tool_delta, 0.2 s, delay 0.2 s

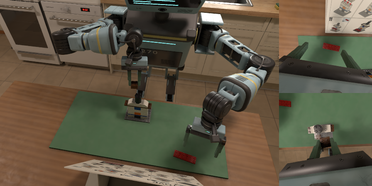R -15 645 682, 0 97 -26, -100 0 2, 31. L 244 714 391, -10 97 -24, -93 0 37, 110. Base. Camera 843, 1 72 69, 100 -1 0

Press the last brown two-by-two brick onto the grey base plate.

R467506606496500513486 L501500500 B500500500
